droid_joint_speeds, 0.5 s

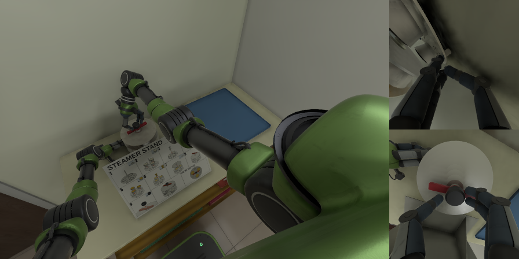R joints -6 59 34 38 -106 74, 732 -89 178, 0 0 -100, 47 -88 0, 41, tips 0 -29 145, 12 29 146, -12 29 147. L joints -7 41 30 12 -40 -85, 782 21 21, 41 -77 -48, 31 62 -72, 0, tips 0 -9 135, 12 -28 158, -12 -12 156. Torso joints 679. Base. Head -33 51. Camera 98 -41 838, 52 -34 -78, -54 -84 0

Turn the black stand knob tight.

[0.00, -0.02, 0.03, 0.01, 0.02, 0.05, 0.87, 0.000, 0.010, 0.002, 0.000, -0.010, 0.000, 0.000, -0.011, 0.000, 0.00, 0.00, 0.00, 0.00, 0.00, 0.00, 1.00, 0.000, 0.000, 0.000, 0.000, 0.000, 0.000, 0.000, 0.000, 0.000, 0.000, 0.000, 0.000, 0.000, 0.00, 0.00]
